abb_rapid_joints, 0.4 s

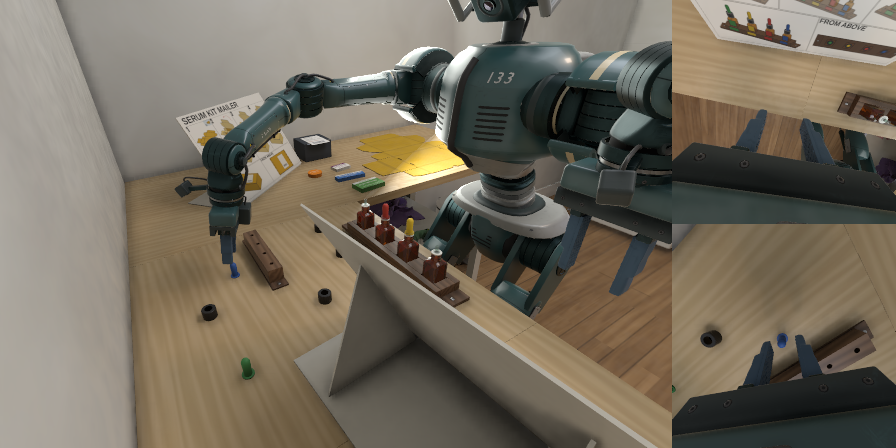R joints 91 15 -105 55 -89 75 -116, 626 -136 57, 14 -7 -99, -39 -92 1, 32. L joints 93 91 -74 132 103 -104 42, 292 362 194, 1 0 -100, 0 -100 0, 47. Torso joints 362. Base. Camera 708 501 454, -41 -77 -49, -87 49 -4
T_ROB_R: MoveAbsJ [91.2,15.0,-105.1,54.7,-88.5,74.9,-116.3], vmax, fine, tool0;
T_ROB_R: g_MoveTo 32.0;
T_ROB_L: MoveAbsJ [92.8,91.5,-73.7,131.5,102.5,-104.0,41.8], vmax, fine, tool0;
T_ROB_L: g_MoveTo 47.4;
Set_torso [362.1];
Set_base [0.0,0.0,0.0];

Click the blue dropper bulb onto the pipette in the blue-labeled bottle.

T_ROB_R: MoveAbsJ [88.7,13.5,-105.7,52.8,-89.5,72.7,-116.1], vmax, fine, tool0;
